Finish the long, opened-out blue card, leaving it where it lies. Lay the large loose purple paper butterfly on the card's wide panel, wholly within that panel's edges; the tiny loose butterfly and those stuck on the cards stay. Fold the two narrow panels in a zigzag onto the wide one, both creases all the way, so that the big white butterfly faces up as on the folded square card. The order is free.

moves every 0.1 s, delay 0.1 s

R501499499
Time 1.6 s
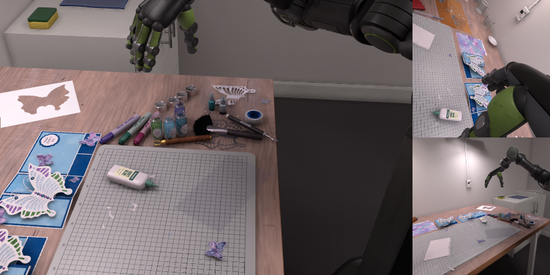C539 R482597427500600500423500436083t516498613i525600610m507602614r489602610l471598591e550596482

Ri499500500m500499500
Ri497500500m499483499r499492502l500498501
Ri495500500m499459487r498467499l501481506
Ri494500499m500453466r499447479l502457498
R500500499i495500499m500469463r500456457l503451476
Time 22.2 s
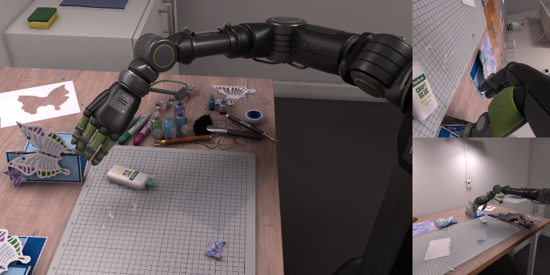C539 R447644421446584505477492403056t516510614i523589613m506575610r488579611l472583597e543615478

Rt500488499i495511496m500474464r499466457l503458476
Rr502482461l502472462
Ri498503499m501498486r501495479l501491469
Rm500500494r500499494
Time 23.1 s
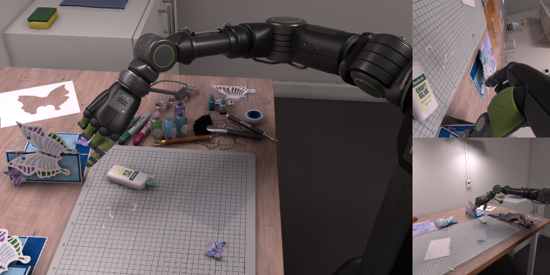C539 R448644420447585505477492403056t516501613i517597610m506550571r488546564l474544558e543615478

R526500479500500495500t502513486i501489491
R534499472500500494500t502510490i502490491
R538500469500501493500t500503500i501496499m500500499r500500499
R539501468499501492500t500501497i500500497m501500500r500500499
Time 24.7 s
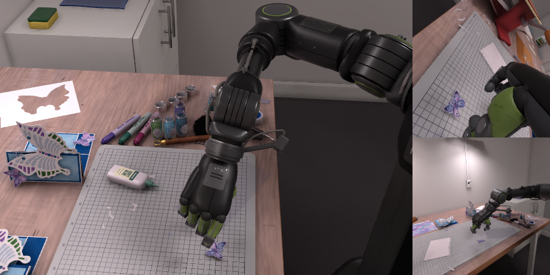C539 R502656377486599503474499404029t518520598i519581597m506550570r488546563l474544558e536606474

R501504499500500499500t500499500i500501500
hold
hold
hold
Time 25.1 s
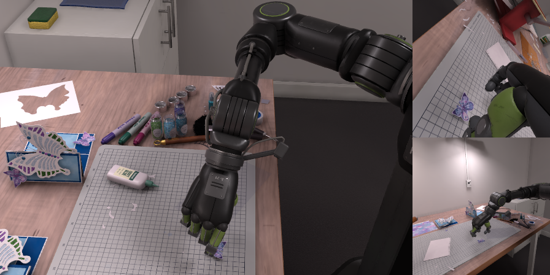C539 R502658377488599503473500404030t518519598i519582597m506550571r488546563l474544559e536606474

hold
hold
R500500499
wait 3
R502508500
R503516500
R503520500
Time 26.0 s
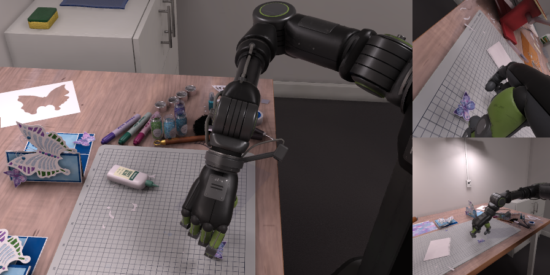C539 R502661377488599503473500404031t518519598i519582597m506550571r488546563l474544559e535606474

R501518499
R501514499
R501509500
R501504500
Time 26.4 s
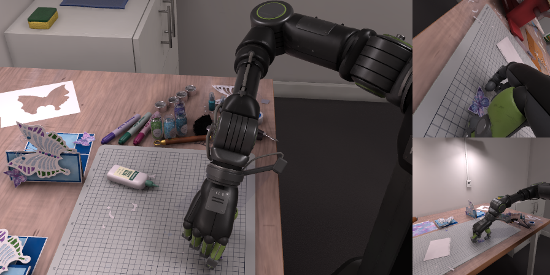C539 R503667377488599503474500404031t518519598i519582597m506550571r488546563l474544559e535606473

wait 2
Rt500502500i500497500
Rt501508500i501492501
Rt501512500i502488500
Ri501489500
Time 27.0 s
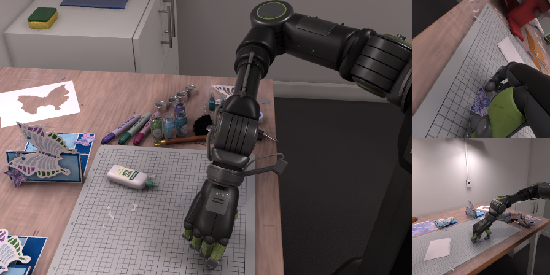C539 R503667377488599503474500404024t518523597i519577598m506550571r488546563l474544559e535606473

Rt500507500i500495500
Rt500496500i500499500l500500499
Rt500497499i500499499m500500498r500500498l500500498
Ri500498500m500500497
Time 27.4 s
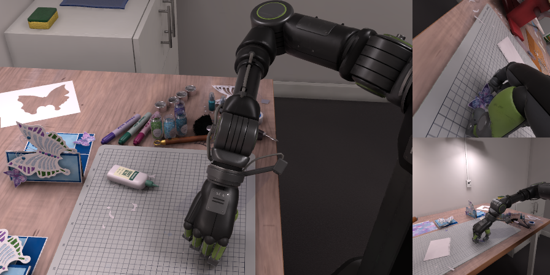C539 R503667377488599503473500404014t518529597i520570597m506550570r488546563l474544558e535606473

R500500500i500498500r500500498l500500498
Rt500500501m500500497r500500498l500500498
R500499500t500501501i500498500r500500498
hold
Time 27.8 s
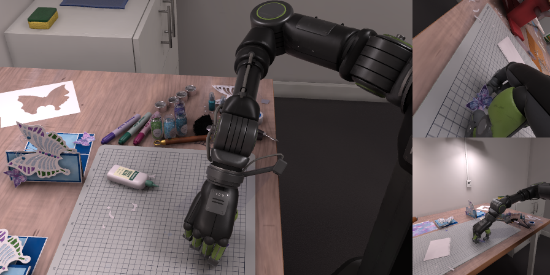C539 R503667377488599503473500404015t518528596i521568597m506550567r488546561l474544555e535606473

Rt500502500l500501499
R501498499
Rt500502500
R501497499t500503501i500502501m500500505r500500504l500499503
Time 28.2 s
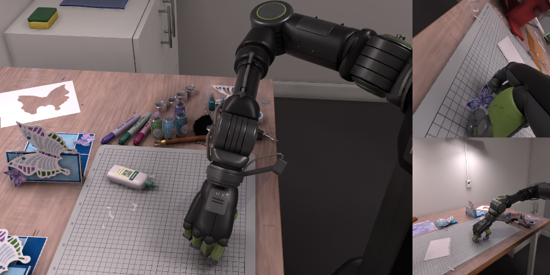C539 R503667377488599503473500404012t518530597i521566597m506550566r488546560l474545554e535606473

R500496500
R500491500m500499503l500499503
R501487500m500500501
R501483499
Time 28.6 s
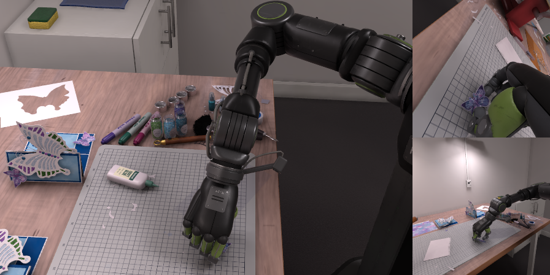C539 R502665377488599503473500404010t518532598i521568598m506549570r488546563l474543558e535606473

R501487499
hold
hold
hold
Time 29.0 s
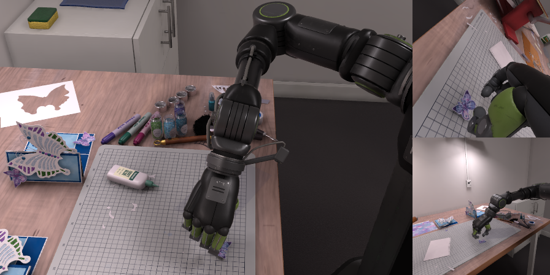C539 R503661377488599503473500404010t518533598i521568598m506550570r488546564l474543558e536606474

R502500500500502500500t500496500i499503500
R503500500500503500500t500491501i499509500
R503500500500504500500t500488501i498513499
R503501500500504500500t500490500
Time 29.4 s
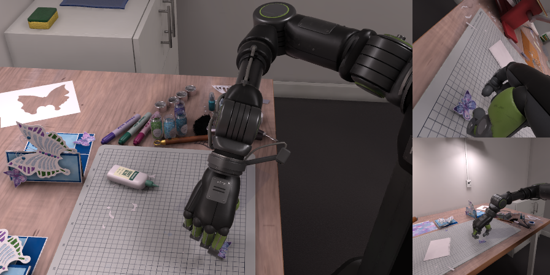C539 R503661377488599503471500404019t518527598i520574598m506550570r488546564l474543558e536607474

R503501500500504500500
R503501500500504500500i500502500
R503500500500504500500
R503501500500504500500t500499500
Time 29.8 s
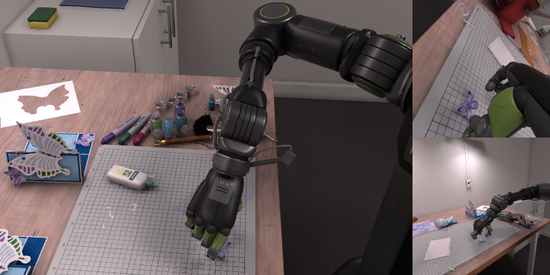C539 R504661377488599504465500406030t518519598i519582597m506550570r488546564l474543558e536607474

R502505499
R501509499
R501512500
R501512500
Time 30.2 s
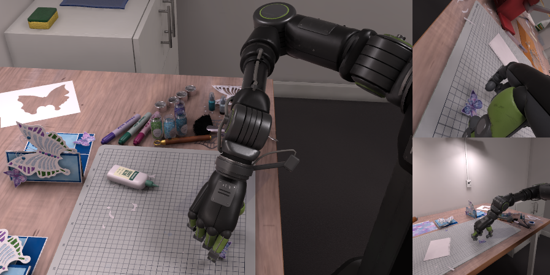C539 R505664377489599504462500407031t518519598i519582597m506550570r488546564l474543558e536607474

R501510500
R500507499
hold
hold
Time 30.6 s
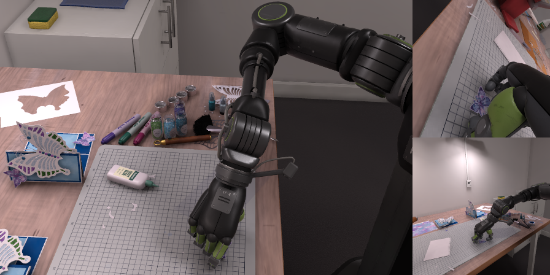C539 R505667377488599504463500407031t518519598i519582597m506550570r488546564l474543558e535607474

Rt500505499i500495500
Rt500511499i501489500
Rt500512500i501489500
Rt501510500i501493500
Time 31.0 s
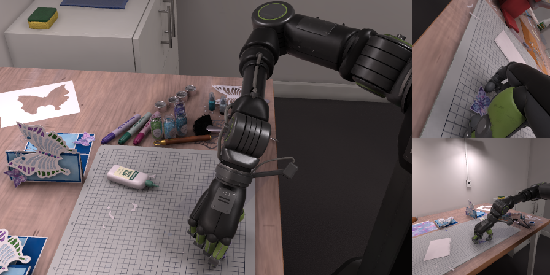C539 R505667377489599504463500407021t518525597i520575597m506550570r488546564l474543558e535607473

Rt501502501i500500501
Rt501496500i500499500m500500499r500500499l500501499
Rm500500498r500500498l501500498
Rt501498499i501496499m500500497
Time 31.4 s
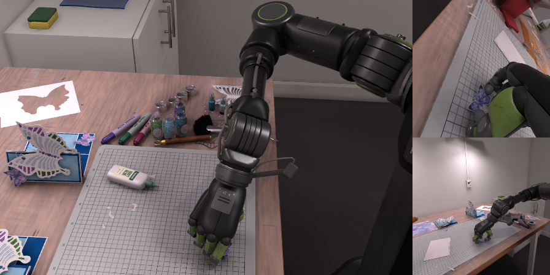C539 R505667377489599504463499407017t518528597i520572597m506550570r488546563l474544557e535607473

R501501500r500500498l500500498
hold
R501500500t500501501m500500498r500500498
R501499500i500499500l500501499
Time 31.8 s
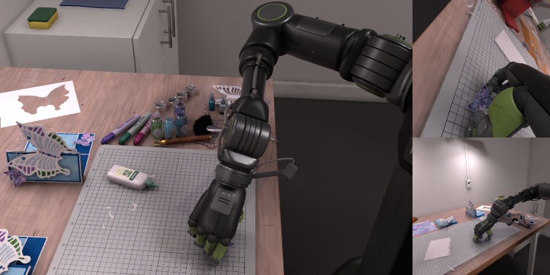C539 R505667377489599504463500407016t519527596i521569596m506550567r488546561l474544555e536607474

Rt500501501
R500499499t500501500i500498500
Rt500501500
R500499499t500502500
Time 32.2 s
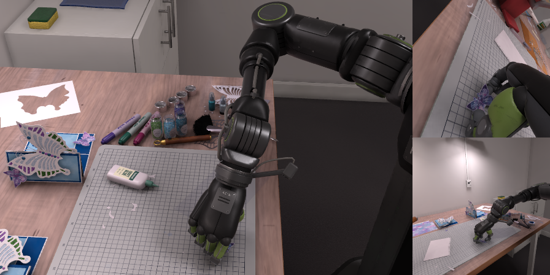C539 R505667377489599504462500407014t519528596i521567596m506550566r488546560l474545554e536607474

Ri500499500
hold
Rt500501500
Rt500501500
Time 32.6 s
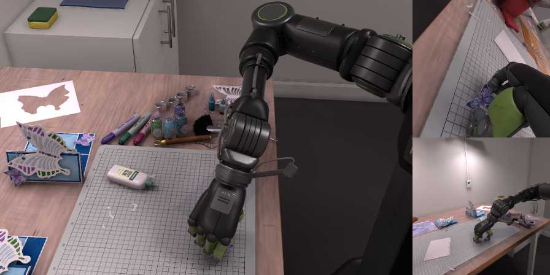C539 R505667377489599504462500407012t519530597i521566596m506550566r488546560l474545554e536607474

Rt500501500
Ri500501500
R501499499499501500500t500496501i499506501m500500502r500500501l500499502
Rt500492501i498512501m500500504r500500503l500499503
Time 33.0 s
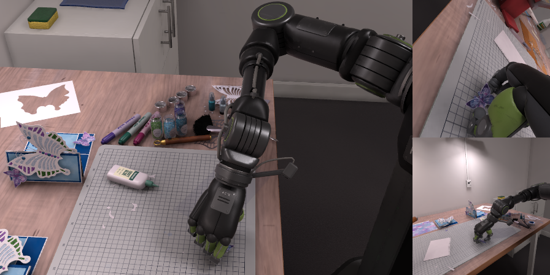C539 R505667377489599504462499407011t519531597i521567597m506550566r488546560l474545554e536607474

R502499499499500501500t500490501i498512501m500500505r500500504l500499503
Rl500500502
hold
hold
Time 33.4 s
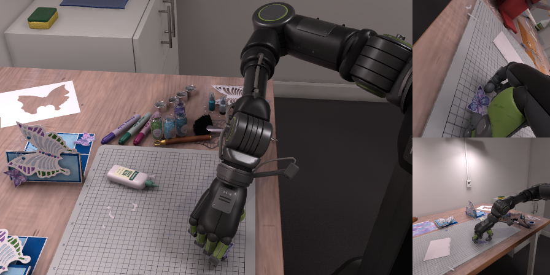C539 R505667377488599503462498408027t519521598i519579598m506550571r488546564l474544558e536607474

hold
hold
hold
R501499500500502500500t500506500i501494500
R501499500500504500500t500511500i502489500
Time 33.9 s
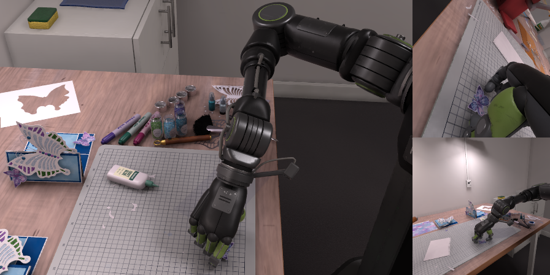C539 R505667377488599503461498408026t519522598i519579598m506550571r488546564l474544558e536607474

R501499499t500504499i500498499m500500499r500500499
Rt500501499i500500499m500500498r500500498l500500498
Rt500500499i500500499m500499497
Rm500500497r500500498
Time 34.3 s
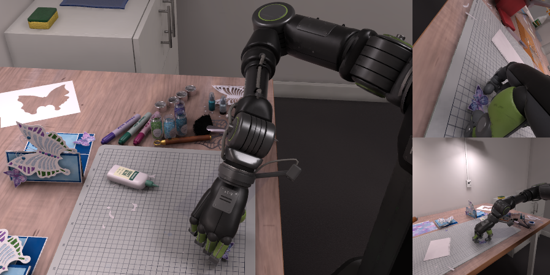C539 R505667377488599503459498409019t519527597i520574597m506550569r488546562l474544556e536607474

Rt500499500i500499500m500500502r500500501l500500502
Rt500504501i500496501r500500502l500500502
hold
Rt500504500i501496500
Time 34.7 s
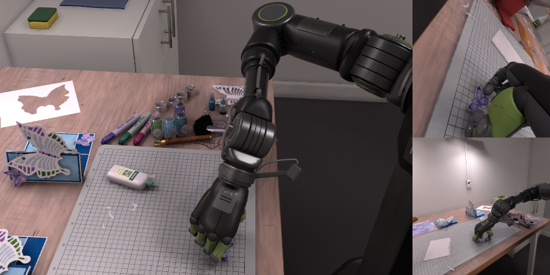C539 R505667377488599503459498409015t518529598i520571598m506549571r488546563l474544558e536607474

Rt500500499i500499499m500501500
Rt500501498i500498499m500500498r500500498l500500498
Rm500499497
Ri500497499m500500497r500500498
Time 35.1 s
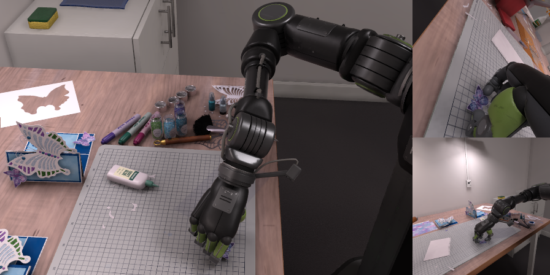C539 R505667377488599503459498409015t518529597i520571597m506549569r488546562l474544557e536607474

Rt500502499r500500498l501500498
R501498500
R501495500m500500498r500500498
R501491499
R501488499
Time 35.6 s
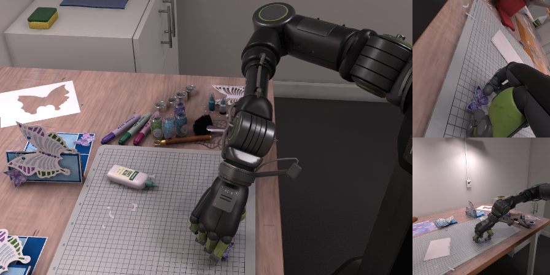C539 R505665377488599503459498409015t518529597i520571597m506550567r488546560l475544555e537608474

R500483499
R500479500
R496478505501503500500
R491479512502506500500
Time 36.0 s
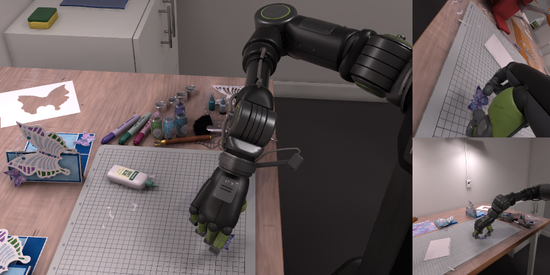C539 R505658377488599503459498409015t518529597i520571597m506550566r488546559l475544555e538608475

R483478522502509501500
R477476530502512502500
R473477536503513502500
R471481538503513501500
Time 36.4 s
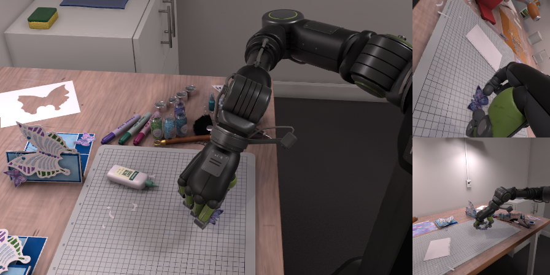C539 R497649387487599507446499416015t518529597i520571597m506550566r488546559l475544555e543614479

R469486540503513501500
R469490540503512502500
R469492540503511502500
R469494540503511502500
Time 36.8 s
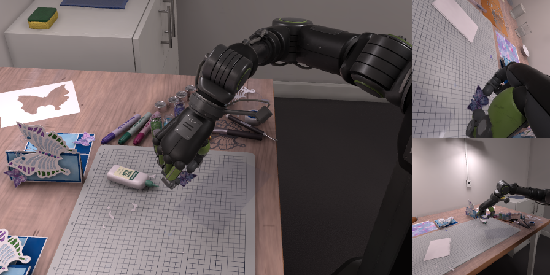C539 R485644404487598513432501426015t518529597i520571597m506550566r488546559l475544555e548617481

R468496540502512502500
R467498540502512502500
R466499538503512501500
R464499536503512501500
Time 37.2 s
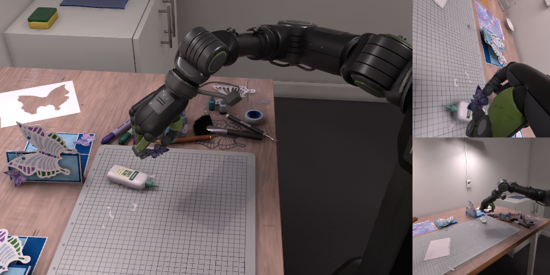C539 R471642421488598517421501439015t518529597i520571597m506550566r488546559l475544555e549618482

R462499533503512502500
R460500530502512502500
R457502526502512502500
R454504523503512503500
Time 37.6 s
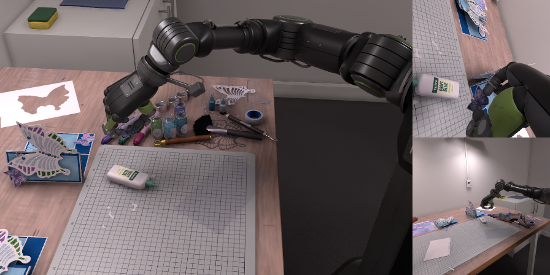C539 R455643435491597522412502453015t518529597i520571597m506550566r488546559l475544555e543612479

R452506518503512503500
R451508513503512502500
R451512510503512502500
R453516509503513503500
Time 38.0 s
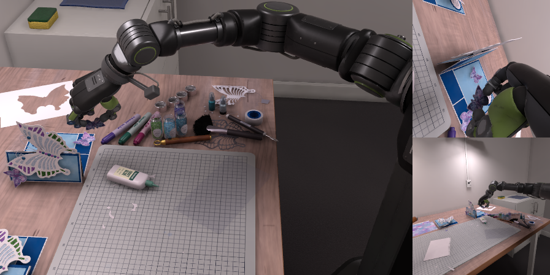C539 R435646443493596527405502469015t518529597i520571597m506550566r488546559l475544555e531600469

R461521506502513503500
R471524504502513503500
R484521501502510503500
R494515499501506503500
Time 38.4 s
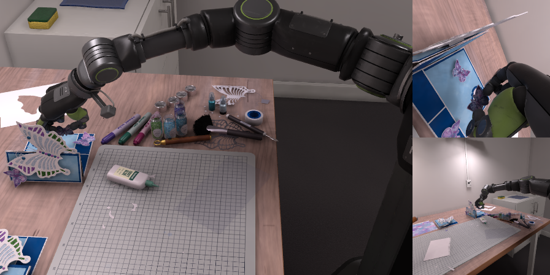C539 R420655446496595532401501487015t518529597i520571597m506550566r488546559l475544555e521597453

R499508499
hold
hold
hold
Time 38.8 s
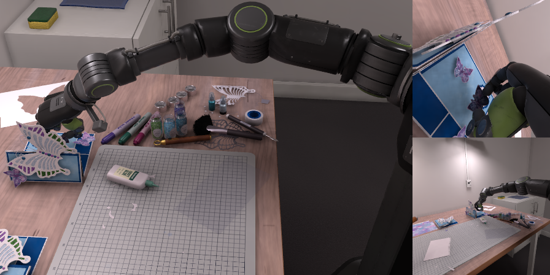C539 R419658446496595532400499490015t518529597i520571597m506550566r488546559l475544555e521598451

R502499499
hold
R502504500500501500500
R502509500
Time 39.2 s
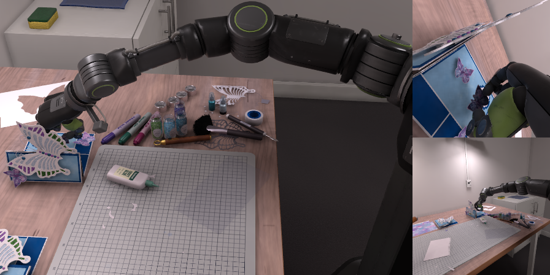C539 R419659446496595532400499491015t518529597i520571597m506550566r488546559l475544555e521598451

R502513500501501500500
R502513500501501500500
R502512499500501500500
R501509499
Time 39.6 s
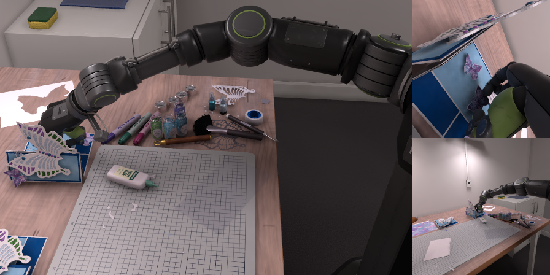C539 R419664446496594533400499492015t518529597i520571597m506550566r488546559l475544555e520600450

R501506500
R501503500l500501500
Rt501500500i500499500m500500501r500500501
Rt500497500i499503500m500500503r500500502l500500501
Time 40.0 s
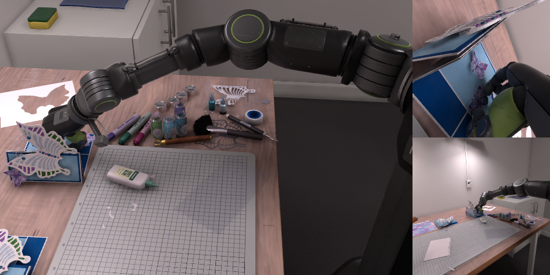C539 R419666446496595532400499492015t518529597i520571597m506550566r488546560l475545554e520601449

Rt500494500i499506500m500500505r500501503l500499503
Ri499506500
Rr500500502
hold
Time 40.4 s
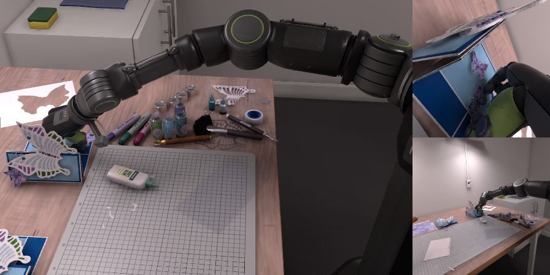C539 R419666446496595532400499492024t518523597i519577597m506550571r488547563l475544557e520601449

R502495500r500499501
R502490500l500500501
R501483500
R501478500
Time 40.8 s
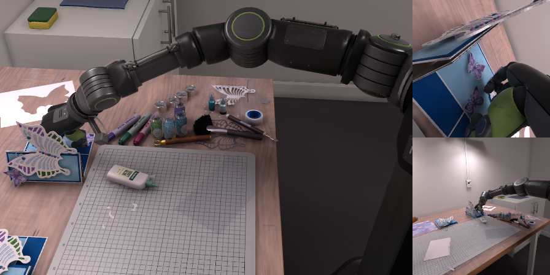C539 R419663446496595532400499492024t518523597i519578597m506550571r488546564l475544558e520599450

R501472499
R502470500
R502479500
hold
